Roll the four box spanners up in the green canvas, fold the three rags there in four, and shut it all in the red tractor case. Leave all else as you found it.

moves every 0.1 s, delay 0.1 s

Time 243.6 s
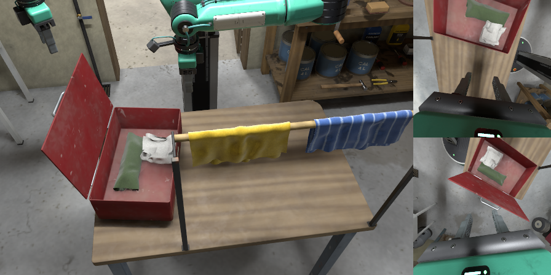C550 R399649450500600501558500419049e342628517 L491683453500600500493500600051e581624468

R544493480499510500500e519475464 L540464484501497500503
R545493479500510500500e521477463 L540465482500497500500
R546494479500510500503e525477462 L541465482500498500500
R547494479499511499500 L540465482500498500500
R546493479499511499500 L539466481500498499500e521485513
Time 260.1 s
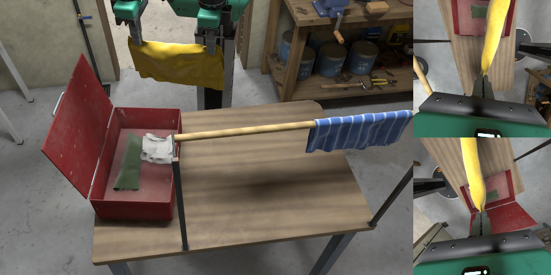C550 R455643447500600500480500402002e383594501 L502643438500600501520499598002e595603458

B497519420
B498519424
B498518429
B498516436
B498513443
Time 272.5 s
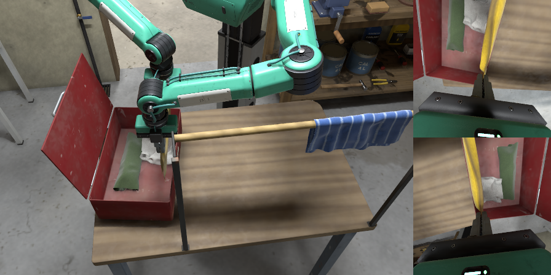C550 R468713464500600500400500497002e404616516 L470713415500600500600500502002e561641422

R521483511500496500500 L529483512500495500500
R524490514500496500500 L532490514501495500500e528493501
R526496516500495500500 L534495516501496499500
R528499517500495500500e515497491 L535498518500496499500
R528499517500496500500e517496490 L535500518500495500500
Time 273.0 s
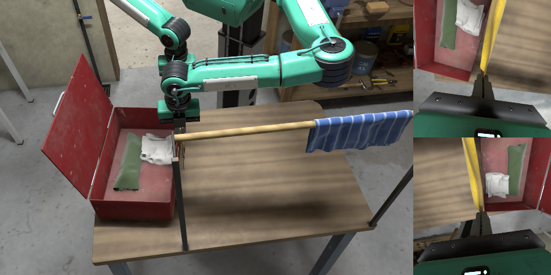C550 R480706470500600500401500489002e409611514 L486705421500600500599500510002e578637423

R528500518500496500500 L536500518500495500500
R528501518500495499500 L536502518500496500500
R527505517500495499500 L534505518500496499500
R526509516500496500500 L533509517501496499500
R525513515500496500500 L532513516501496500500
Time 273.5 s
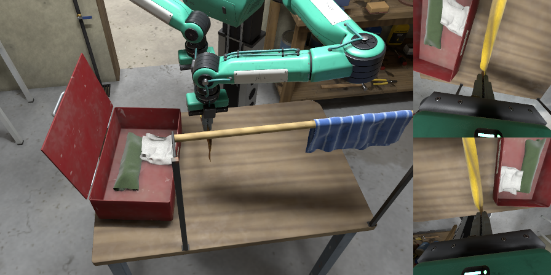C550 R495706478500600500402500481002e418610509 L504706430500600499598501519002e596637428

R524517515500496500500 L532516516500496500500
R524519515500496500500 L531519516500496499500
R524519514500496500500 L530519516500496500500
R523520514500496500500 L530520516500496500500
R523520514500496500500e518521490 L530520516500496500500
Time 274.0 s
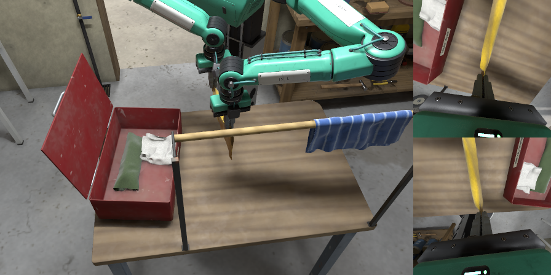C550 R509716485500600500403500474002e430616503 L521716438500600500597500526002e612641435

R523520514499496499500e511536491 L529520515500496499500
R521518513499496499500e506544493 L526519514500497500500
R512511508e504530496 L515512509500498500500
Re501512499 L505504504
R499500501500500500500
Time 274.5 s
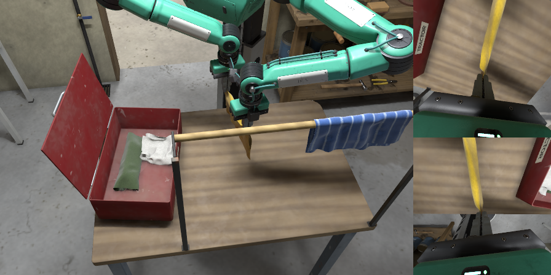C550 R520725491500600500405500468002e435631499 L535725445500600500595500532002e623643442

hold
R500498501
hold
hold
hold
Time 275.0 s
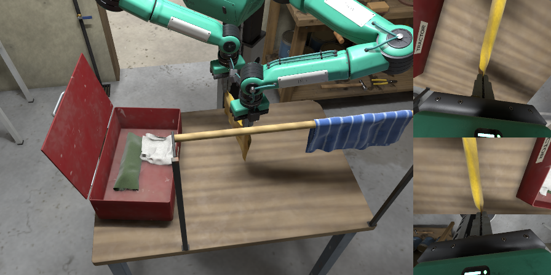C550 R519725491500600500405500468002e435632499 L535725445500600500595500532002e623643442

hold
hold
hold
hold
hold
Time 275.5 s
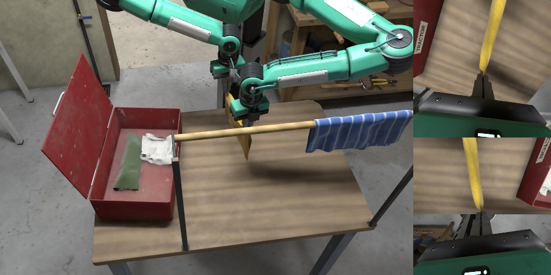C550 R519725491500600500405500468002e435632499 L535725445500600500595500532002e623643442

hold
hold
hold
hold
R504509504e501518499 L505509504499499500500
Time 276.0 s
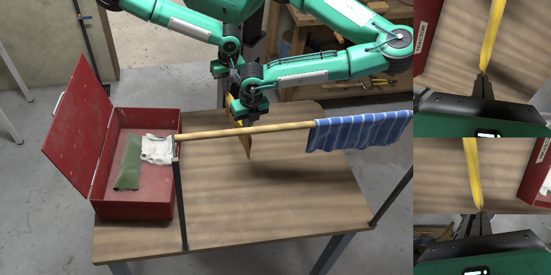C550 R519725491500600500405500468002e435632499 L535725445500600500595500532002e623643442

R508520506500499500500e503534499 L510520506e503503503
R507525505e501542501 L509526506500499500500
R503525502e499538503 L504525503
R498525501e495539506 L499524501
R496523500e495535507 L496522500
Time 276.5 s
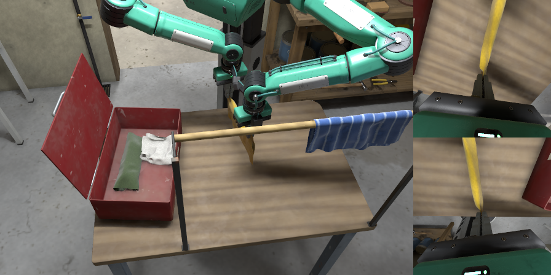C550 R522735492500600501405500467002e436647499 L538735446500600500594500533002e623645443

R494520499e494524506 L493520500
R492517499e495513504 L492516499
R491514498e494509504 L491514498
R490512498 L490513498
R489512497 L489512497
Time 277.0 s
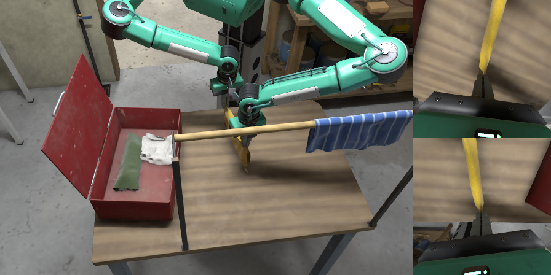C550 R519746491500600500406500467002e432659502 L535746445500600500594500533002e617649439

R489513498 L489512497
R490513498 L489512498
R489512498 L490512498
R489512497 L490512498
R489513497 L489512498
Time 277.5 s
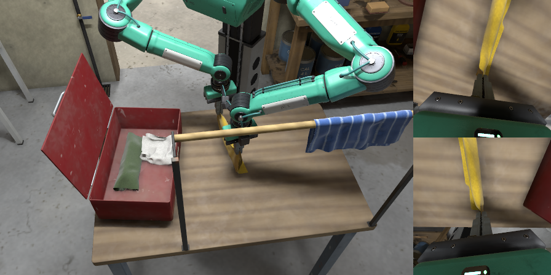C550 R513753489500600501405500467002e429662504 L529753443500600500594500533002e610654435

R490513498 L489512498
R489512498 L489512497
R489512497 L489512497
R489513497 L489512498e484505494
R490513498 L490512498
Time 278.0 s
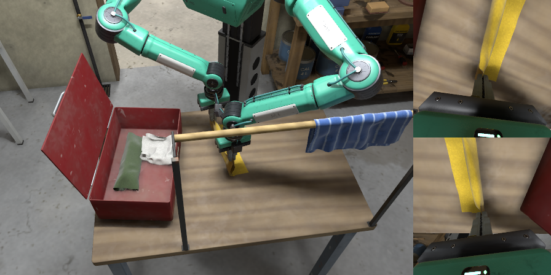C550 R507761487500600500405500467002e426665506 L523760441500600500594500533002e603658433

R490512498 L489512498
R490512498 L489512498
R489512498 L489512497
R489512497 L490511498
R491511497 L491511498
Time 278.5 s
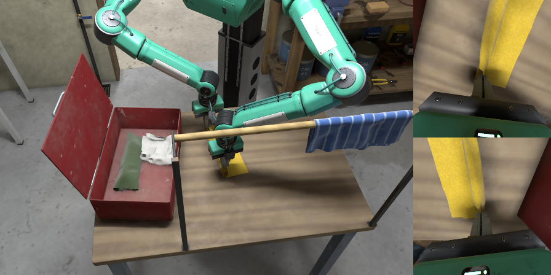C550 R502768485500600500406500467002e423668508 L518768439500600500594500533002e595662431

R493509499 L493509499
R495506500 L495505500
R497503500 L497502500
hold
hold
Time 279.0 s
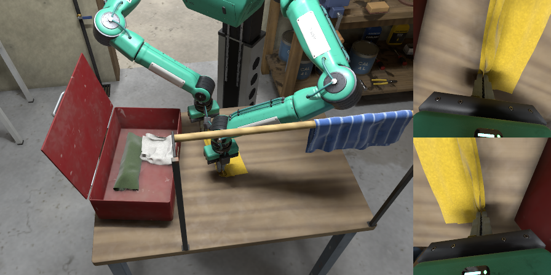C550 R498772484500600500406500467002e422670509 L515772438500600500594500533002e591665430

hold
hold
R499499502 L499499501
L498500501
hold
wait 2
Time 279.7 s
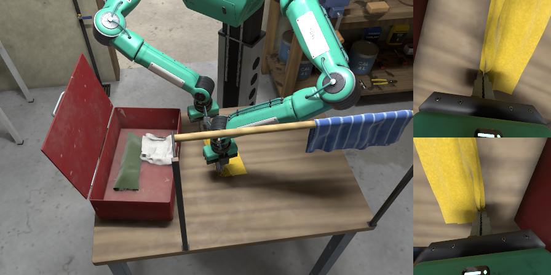C550 R498772484500600500406500467002e422670509 L514772438500600500594500533002e590665430

hold
L499499501
R499500501 L497500500
R497501500 L494500499
R495501500 L491500499
R495501501 L490500499
R495501501 L490501499
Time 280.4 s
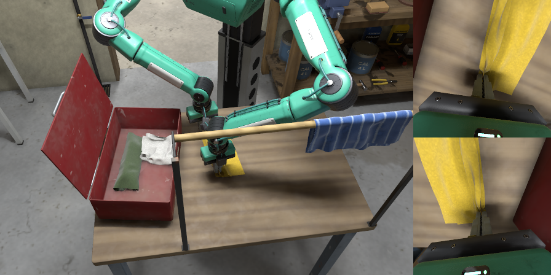C550 R497773484500600500405500467002e422670510 L511773437500600500594500533002e588665430

R496501501 L490501499
R496501500 L491500499
R497502501 L494500499
R497502501 L496500500
hold
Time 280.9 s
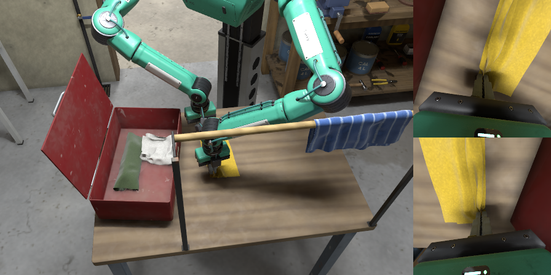C550 R495773483500600500406500467002e420670510 L507773436500600500594500533002e584667429

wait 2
R500499502 L501498501
R501496502 L503496502
R503492503e502492496 L506491503
R506487504e502491496 L509487504
R508483504e502491496 L512483505
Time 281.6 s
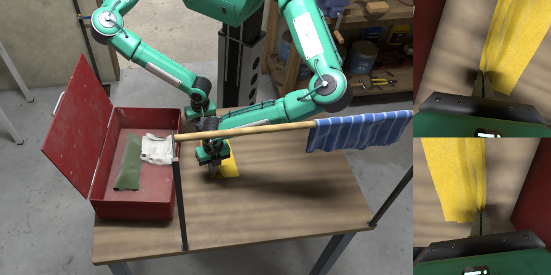C550 R496772484500600500405500467002e420669510 L508771437500600500594500533002e586666429

R509481504 L514482506
R509481505 L514481506
R508481505 L514481505
R510481505 L514481506
R512481505 L515481507
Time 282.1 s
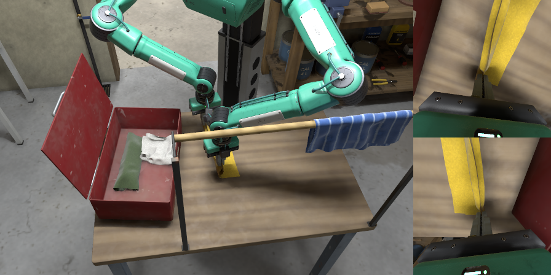C550 R500762485500600500406500467002e421664508 L515762439500600500594500533002e595660430

R515481507 L517481507
R517481507 L519481507
R518482508 L520481508
R519482508 L520481509
R520482509 L520482509
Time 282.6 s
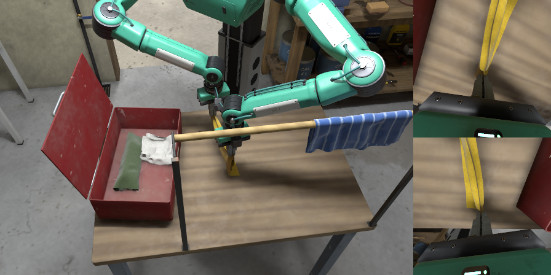C550 R508753488500600500405500467002e425660505 L524752442500600500594500533002e606654434

R520482509 L520482508
R520482509 L520482508
R520483509 L520483509
R519486508 L520486509
R519489508e514505497 L519489508
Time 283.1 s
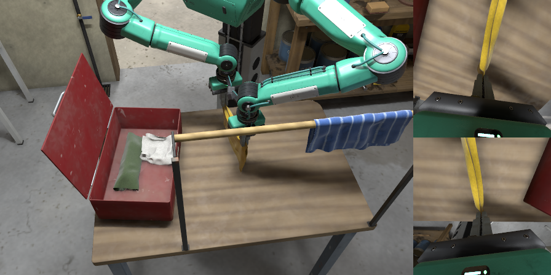C550 R519743492500600500405500467002e432657502 L535743446500600500594500533002e619649440

R516494507e511513500 L516494506
R512498505e508514501 L511498505
R505502503e505509501 L505503503
R500506501e501508502 L500506502
R495509500e498505502 L495509500
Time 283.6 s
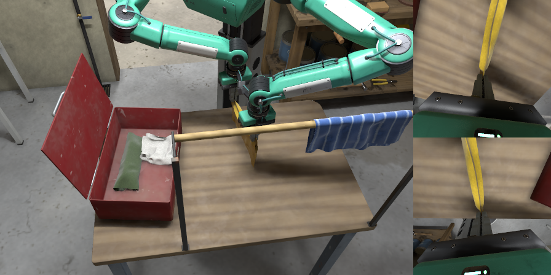C550 R527741494500600500405500467002e437662501 L543741448500600500594500533002e626646445

R491511499e495504503 L491510498e487504490
R489511497 L489511497e485503489
R488512497 L488511497
R487512497 L487512497
R487512497 L487512498
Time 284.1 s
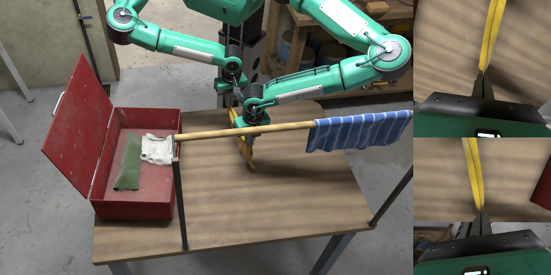C550 R522747493500600500405500467002e434664503 L538747447500600500594500533002e620649440

R487512497 L488511497
R487512497 L488511497
R487512497 L487512497
R487512497 L487512497
R487512497 L486511497
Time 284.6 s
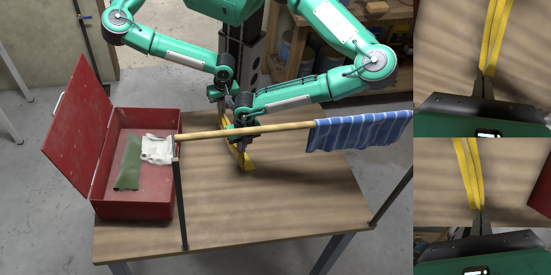C550 R515754491500600501405500467002e430666505 L532754445500600500594500533002e611653436

R487512497 L487511497
R487512497 L487512497
R487512496 L487512497
R488512496 L487511496
R488512497 L487511497
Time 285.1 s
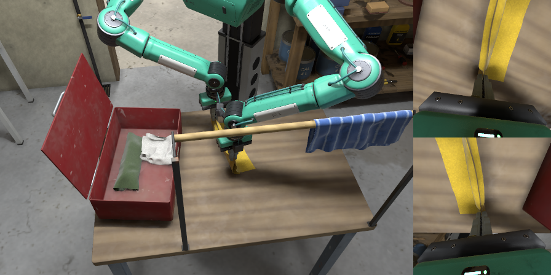C550 R509761488500600500405500467002e426669507 L525761442500600500594500533002e603658433

R487512497 L487512497
R487511497 L487512497
R488510497 L488510497
R489510497 L489509498
R490509498 L491508498
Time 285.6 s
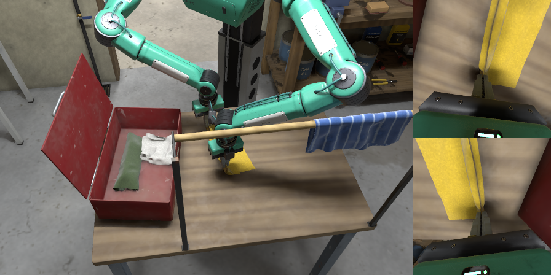C550 R502767486500600500406500467002e422671510 L518768440500600500594500533002e595662431

R492508499 L492507498
R494506499 L493505499
R495504499 L495504500
R496502501 L497502500
hold
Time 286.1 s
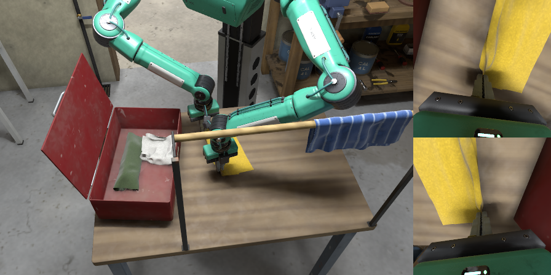C550 R498771484500600500406500467002e421673511 L514772438500600500594500533002e591665430

hold
hold
R500500501
R499500500 L499500501
hold
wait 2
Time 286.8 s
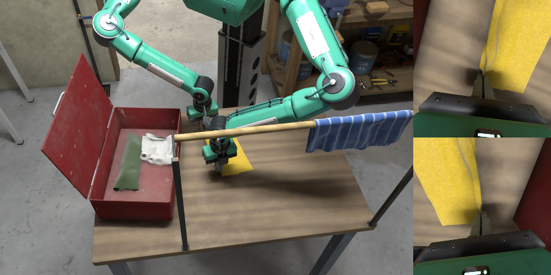C550 R497772484500600500406500467002e420673511 L513772438500600500594500533002e590665430

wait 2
R502500502500500500510 L502499502500500500510
R503500503500500500514 L504499503500500500519
R504499503 L506499503e502498500
R504499503499500500508 L506499504499500500510e501496499
R504499503 L505499503e502498500
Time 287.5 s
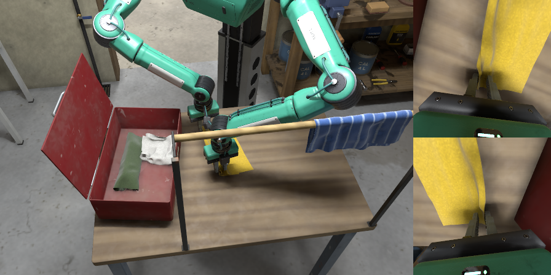C550 R499772485500600501405500467016e421673511 L515772439500600500594500533021e591665430

R504499503500499500507 L504499503500500500510
R504499502 L505500503
R504499502500500500507 L505499503500500500510
R504499502 L506499503
R503499503 L505499503
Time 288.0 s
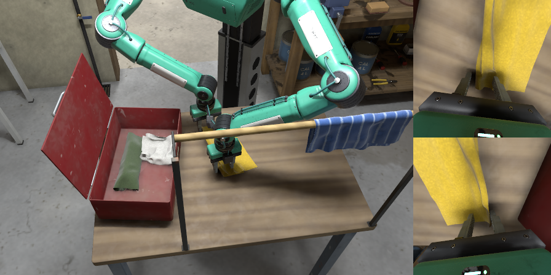C550 R501772485500600500406500467038e423674511 L518772440500600500594500533051e593664431

R502500502 L503499503
hold
hold
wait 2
R500500502 L500500501
R500502502 L500502501
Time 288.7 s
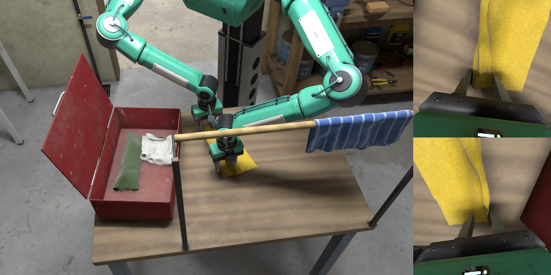C550 R502772486500600500406500467038e423674511 L519772440500600500594500533051e594664431

R500503501 L500503501
R500504501 L500503501
R500504501 L500503502
R500503501 L500503502
R499503501 L500503501
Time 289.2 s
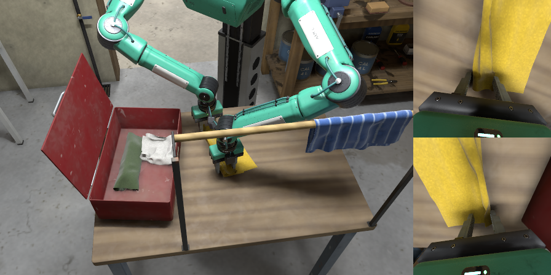C550 R502774486500600500406500467038e424676511 L519774440500600500594500533051e594665431

R499503501 L500504501
hold
hold
R498502501500500500495 L499503501500500501495
L498503500
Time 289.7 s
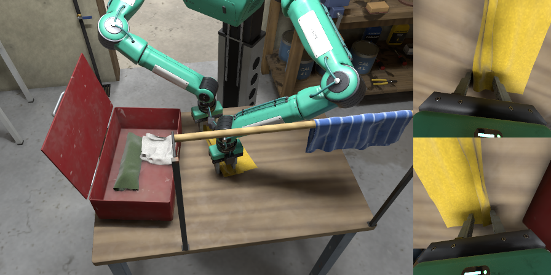C550 R502775486500600500406500467038e424676511 L519774440501600500594499533051e593665431

R497502500500500501492 L497503500500500501493
R496502500500500501492 L496503500
R496502500 L496503500500500501493
R496502500499500500497 L496503500
R496502500 L496503499499500501495
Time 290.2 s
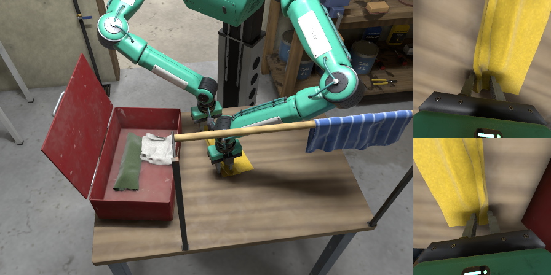C550 R501775486500600501406500467025e423676511 L518774440501600500594499533035e592665431

R496502500500500501495 L496503499
R496502499500500501500 L496503500500500501494
R496502499500500500496 L496503500
R496502500 L496503500500500501495
R496502500499500501496 L496503499
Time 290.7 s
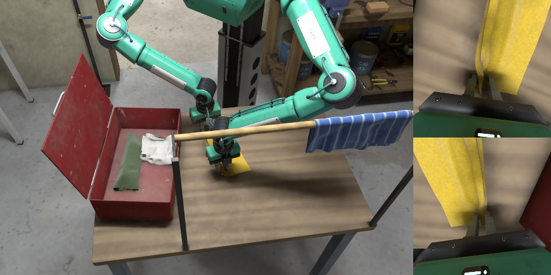C550 R500775485500600501406501467014e422676512 L516774439501600500594499533025e591665430

R496502500499500501500 L496503499499500501494
R497502500500500500497 L497503499
R497502500 L497503500500500501495
R497502500500500500497 L496503499
R496502500 L496503499500500501496
